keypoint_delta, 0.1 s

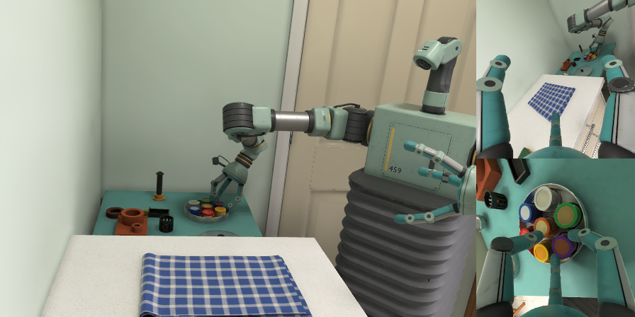R -11 612 1473, -46 82 -34, 66 57 49, 45, tips 0 -31 146, 27 15 146, -26 15 146. L 369 271 849, -80 8 60, 60 3 80, 142, tips 0 82 147, 71 -41 147, -71 -41 147. Base. Camera 1455, 3 29 96, 100 -9 0

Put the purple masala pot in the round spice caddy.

R500500500493493495507506506t500495500i503503500m495504501 L500500500500500500500500500 B500500500
